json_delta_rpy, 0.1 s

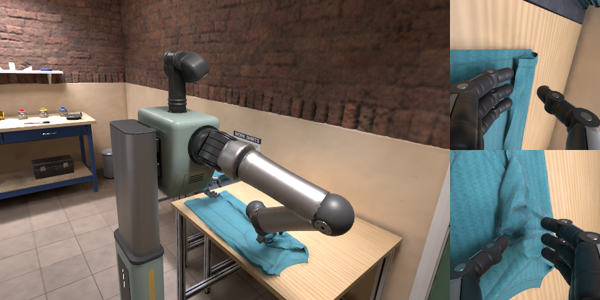R 370 -210 71, 63 20 -75, 77 -15 61, 42, tips 0 -31 145, 23 29 147, 0 29 147, -23 29 147. L 442 273 61, 77 1 -63, 63 0 78, 31, tips 0 25 145, 23 -24 147, 0 -24 147, -23 -24 147. Base. Camera -406 -860 737, 59 75 -30, 79 -61 4

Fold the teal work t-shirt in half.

{"right": {"position": {"x": 0.3, "y": -0.5, "z": 0.3}, "rotation": {"roll": -0.2, "pitch": 0.2, "yaw": 0.3}, "grip": 0.44}, "left": {"position": {"x": -0.6, "y": 0.0, "z": 0.6}, "grip": 0.26}}
